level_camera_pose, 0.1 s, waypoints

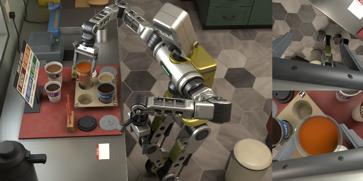R -235 1278 1469, -18 91 -37, -90 0 44, 93. L 39 1210 950, 0 100 0, -40 0 92, 110. Base. Camera 1461, 2 70 71, 100 -3 0
R441819617482591463410500544093 L510802487500600500460500592110 B500500500

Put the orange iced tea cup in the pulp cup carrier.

R441821617483591463410500543089
